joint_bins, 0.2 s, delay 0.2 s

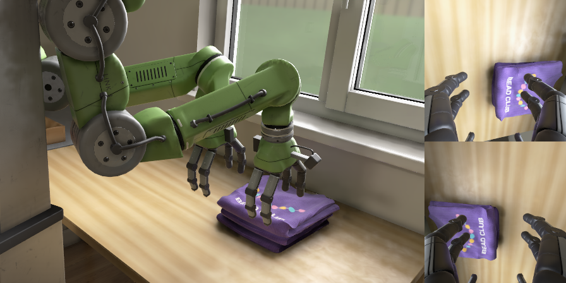R joints 37 -41 40 112 141 123 -62, 305 -347 136, 19 -6 -98, -94 28 -20, 100, tips 18 -58 147, 18 57 147, -18 57 147, -18 -57 147. L joints -59 -4 47 61 133 118 1, 351 -192 135, 19 -6 -98, 94 -29 20, 100, tips 18 58 147, 18 -58 147, -18 -57 147, -18 57 147. Torso joints 800. Base. Camera -444 -533 513, 86 39 -32, 43 -90 7

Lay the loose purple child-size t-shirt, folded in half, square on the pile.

138 131 125 137 113 151 103 255 128 128 128 128 128 128 128 128 128 128 128 128 130 114 141 136 122 142 118 255 128 128 128 128 128 128 128 128 128 128 128 128 129 128 128 128
